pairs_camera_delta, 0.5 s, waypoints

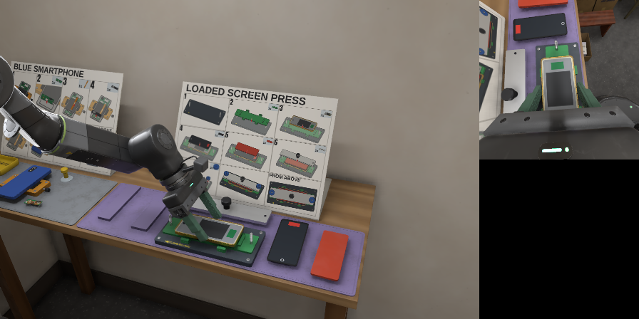R -70 150 967, 52 81 28, -34 50 -80, 71. Base. Camera 677, -3 -85 -52

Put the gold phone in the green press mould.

position x=+0 y=+8 z=+5 grip=-10 | base forward=+0 left=+0 turn_left=+0.0
